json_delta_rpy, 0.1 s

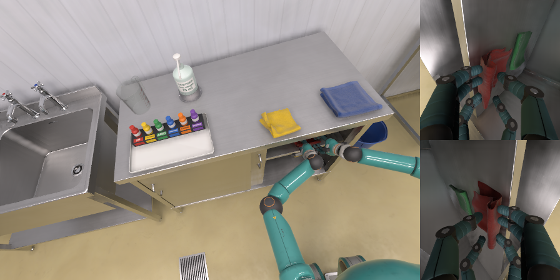R 751 -142 587, 72 20 -66, -68 0 -74, 25, tips 0 -22 145, 12 21 146, -12 21 147. L 753 -65 588, 72 -21 -67, 68 1 73, 25, tips 0 22 146, 12 -21 147, -12 -21 147. Base. Camera 260 365 1665, 53 6 -85, -17 -97 -18

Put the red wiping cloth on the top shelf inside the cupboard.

{"right": {"position": {"x": -6.8, "y": 0.3, "z": 0.0}, "rotation": {"roll": -0.3, "pitch": 0.6, "yaw": 0.0}}, "left": {"position": {"x": -7.2, "y": -1.1, "z": 0.1}, "rotation": {"roll": 0.2, "pitch": 0.5, "yaw": 0.0}}}
